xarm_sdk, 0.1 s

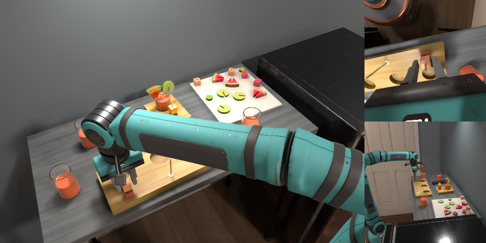R 396 374 963, 0 0 -100, -21 98 0, 34. Base. Camera -83 330 1625, 69 -18 -70, -29 -96 -5
arm.set_servo_cartesian([396.3, 374.0, 962.9, 179.9, 0.0, -167.7])
arm.set_gripper_position(263)
base.move(0.0, 0.0, 0.0)

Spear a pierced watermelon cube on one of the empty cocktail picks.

arm.set_servo_cartesian([395.9, 373.5, 986.5, 179.9, 0.1, -167.7])
base.move(-0.2, 0.0, 0.0)
